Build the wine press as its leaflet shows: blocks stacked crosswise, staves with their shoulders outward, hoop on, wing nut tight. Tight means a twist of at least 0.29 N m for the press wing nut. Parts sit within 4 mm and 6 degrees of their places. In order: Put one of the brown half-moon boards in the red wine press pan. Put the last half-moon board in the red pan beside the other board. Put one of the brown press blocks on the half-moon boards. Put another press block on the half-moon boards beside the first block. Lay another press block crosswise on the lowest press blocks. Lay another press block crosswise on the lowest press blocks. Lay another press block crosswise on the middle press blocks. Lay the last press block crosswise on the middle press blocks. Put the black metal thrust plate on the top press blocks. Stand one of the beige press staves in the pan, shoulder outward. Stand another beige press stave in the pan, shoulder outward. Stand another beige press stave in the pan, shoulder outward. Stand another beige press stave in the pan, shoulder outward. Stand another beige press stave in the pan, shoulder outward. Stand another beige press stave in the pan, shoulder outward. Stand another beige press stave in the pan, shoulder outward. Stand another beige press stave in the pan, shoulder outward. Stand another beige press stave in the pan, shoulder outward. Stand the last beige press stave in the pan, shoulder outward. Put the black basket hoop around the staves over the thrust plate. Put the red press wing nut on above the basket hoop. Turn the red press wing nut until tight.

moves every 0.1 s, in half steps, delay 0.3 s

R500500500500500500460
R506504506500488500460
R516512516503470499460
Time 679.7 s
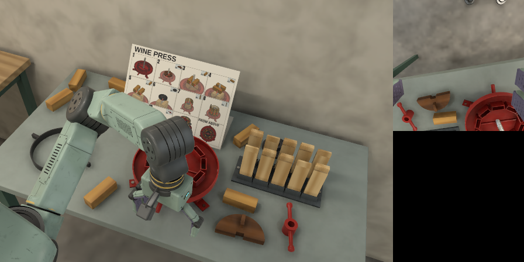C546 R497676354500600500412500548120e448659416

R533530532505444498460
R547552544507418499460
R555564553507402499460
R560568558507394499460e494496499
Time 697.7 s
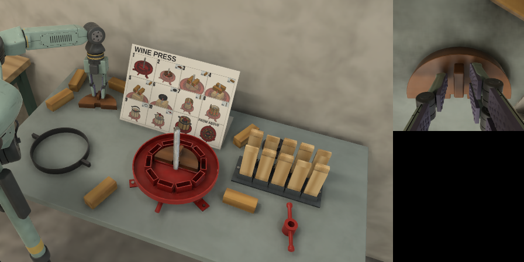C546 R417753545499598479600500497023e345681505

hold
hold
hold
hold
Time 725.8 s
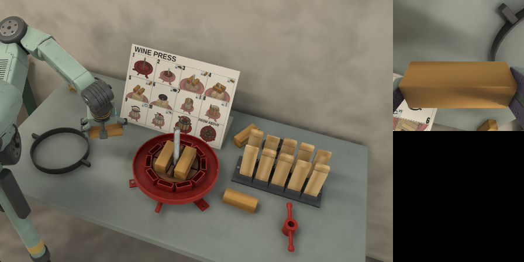C546 R441732470494593537401500484109e373667506

R611480410498534499500
R620480422498532499500
R628484440499530497500e601510448
R633486461499526497500
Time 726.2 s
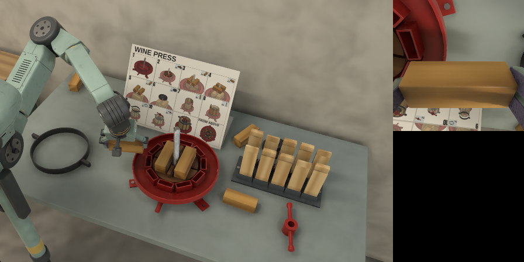C546 R462727450503593537400499509109e401662499

R618490480499520497500
R591494495499514497500
R552498501
hold
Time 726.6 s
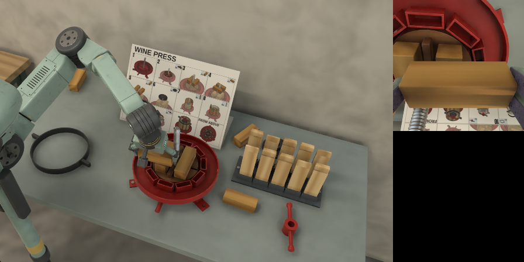C546 R487723439509593536404499528109e423663488

hold
hold
hold
R502510505
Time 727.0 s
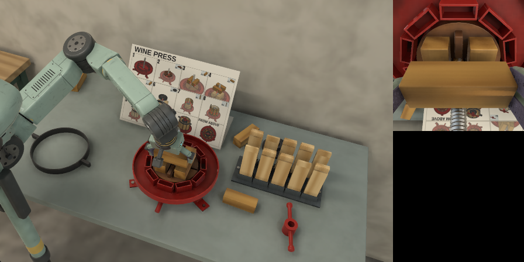C546 R496723439512593535405500532109e429665484

R502524508502500501500
R503534506
R502532501
R500520500
hold
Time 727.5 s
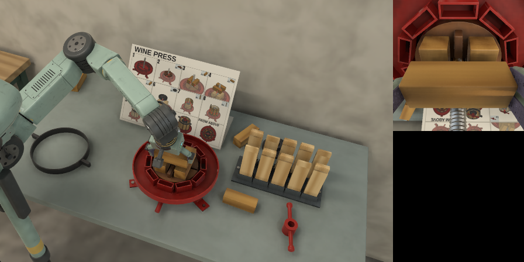C546 R497725440512593536405500532109e429665485

R500500500
hold
R500500500500500500514
hold
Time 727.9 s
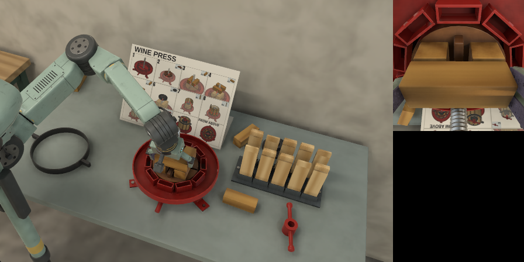C546 R497730440512593536405499532109e429667485

hold
hold
R500496500
R500478500
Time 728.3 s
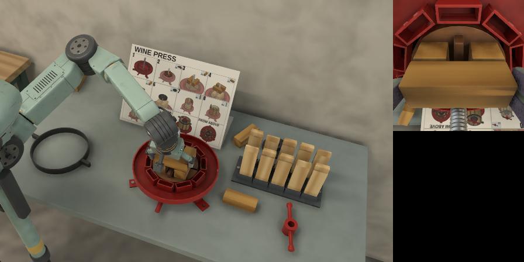C546 R497730440512593536405499532116e429667485

R498458499
R490454501
R474464506
R439478517500498500500
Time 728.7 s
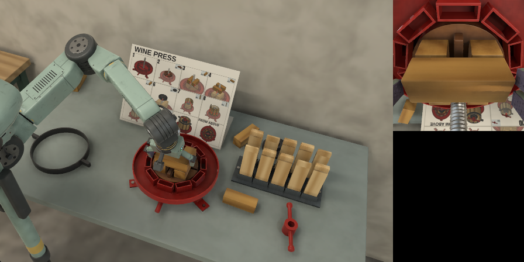C546 R497727440512593536405499532120e429667485

R407490529500494500500
R391498550500484500500
R394502570499474502500e402500554
R400506591499464502500e394506552
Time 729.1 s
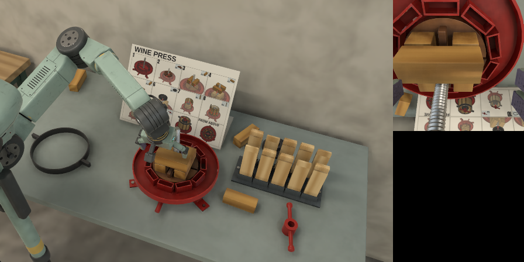C546 R488720442512593536405500531120e424662487

R409508603499458502500e391510545
R415510609501454503500
R424514606501454503500
R423516611501450503500
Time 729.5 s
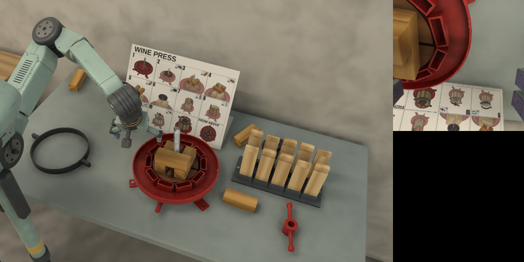C546 R467721457505593537401501512120e404662498

R422518613500450500500
R422522613500452500500
R427524608502454501500
R429524609501454503500
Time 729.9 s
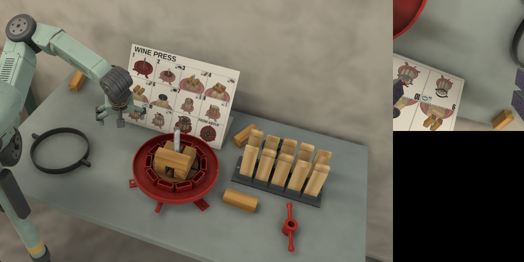C546 R451723479492593536402500479120e381664504

R430524612502454501500
R431526610500456500500
R432526611502458501500
R434526612502458501500
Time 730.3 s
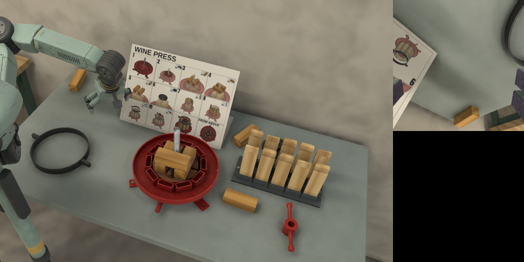C546 R435728502481593531414499448120e362668505

R434528612502458501500e464526499
R435528610502460501500e472528501
R433528614502458501500
R436526613503460499500
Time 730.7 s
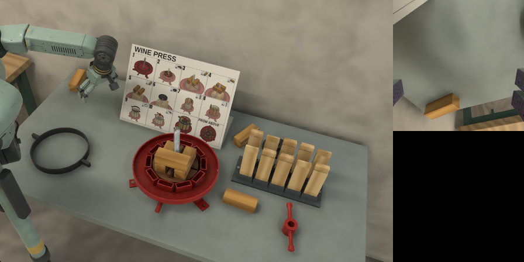C546 R421734524472593524434499425120e349672503

R439526612503460499500
R439528612502460501500
R441526607502462501500
R451522590502470501500
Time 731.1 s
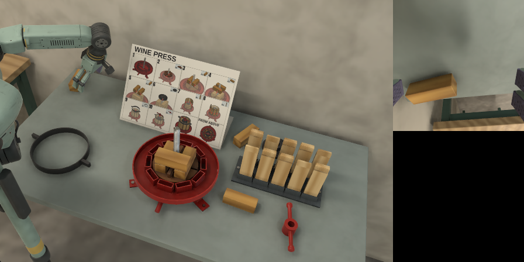C546 R407739547466593514459499409120e345677504

R466516566503480499500
R484508537504490500500
R497502514
R502500501502500501500
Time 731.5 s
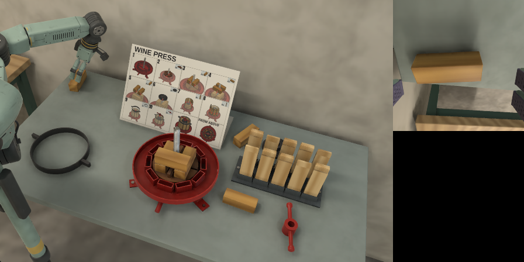C546 R395744567463593505483498401120e348682506

hold
hold
R503500499
hold
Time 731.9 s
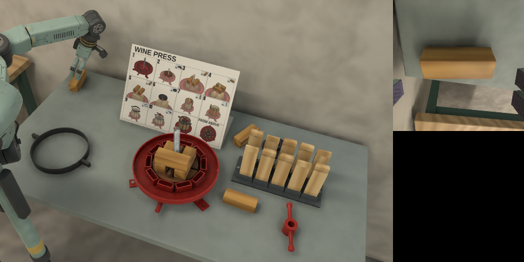C546 R394745570463593505486499401120e350684507

R503500499
hold
R503500499
R502500501
hold
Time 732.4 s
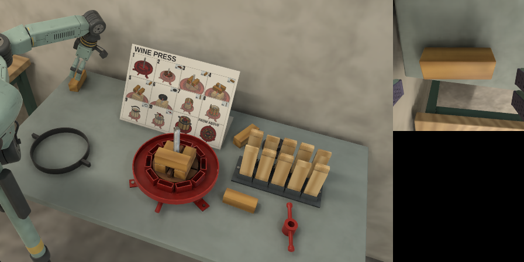C546 R394745570463593505486500401120e350683507

hold
R480510503
R465522506
R465542506
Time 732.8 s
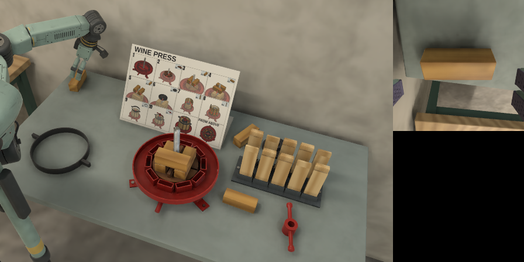C546 R394745570463593505486500401120e350684507

R485554503
R497556501
R500550500
R500534500
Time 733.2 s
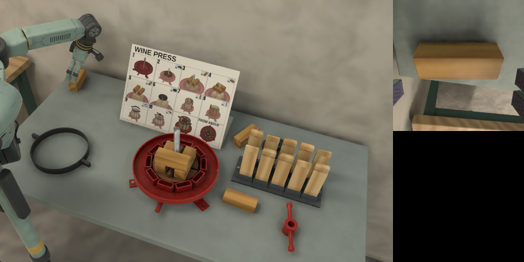C546 R389751571463593505486500401120e347685506

R500520500501500498460
R501508498500500500460
R498502499500500500460
R500500500500500500460
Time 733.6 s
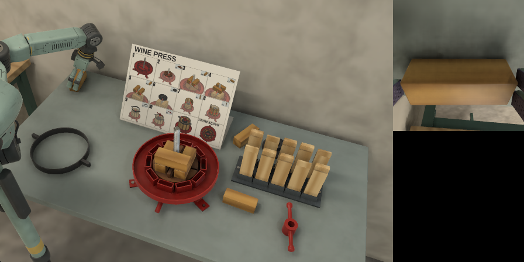C546 R389760571463593505486500401120e347690507

R500500500500500500460
R500500500500500500490
R500500500500500500490
R500500500500500500490
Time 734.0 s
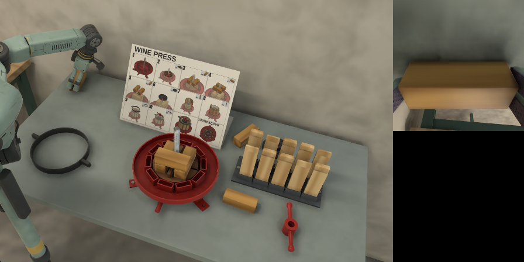C546 R389761571463593505486500401109e346691507

R500496500
R500476500
R499452497500494500500
R496432482500468500500
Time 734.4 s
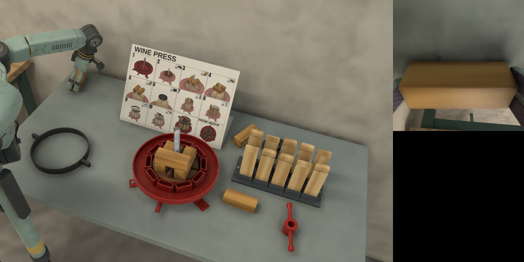C546 R389760571462593505486500401109e346691507

R490420467500440500500e508452493
R487406452500414500500e506442489
R481398444500398500500e501428482
R473400437500390500500e481430472
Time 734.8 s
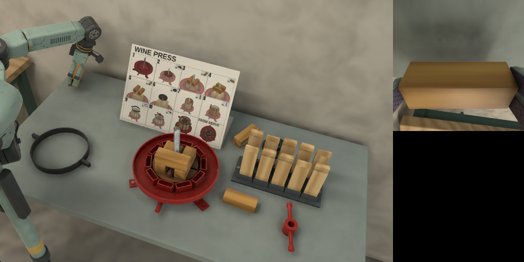C546 R388750569463593500501500400109e347687507

R467406436497392501500
R470428447497412501500
R475450462497436501500
R486476479497464501500
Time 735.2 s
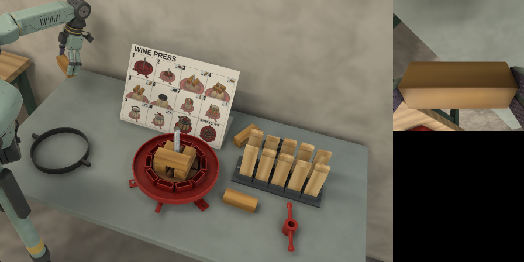C546 R384731557472593477565501424109e345673503

hold
hold
hold
hold
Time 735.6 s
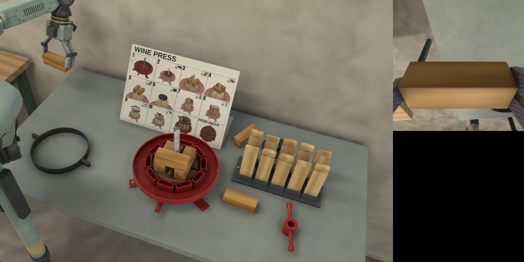C546 R380722551483593466589500455109e338667497

hold
R498500499
R497500501
hold
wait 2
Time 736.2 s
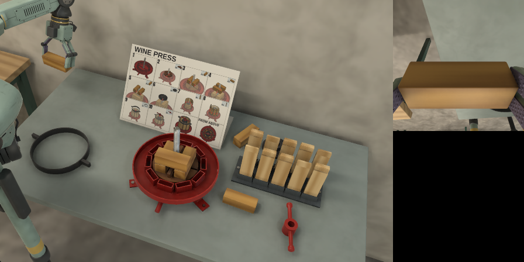C546 R380722550483592466589500455109e338668497

hold
B499497500
B498494500
B497490500
B496487500
B495484500
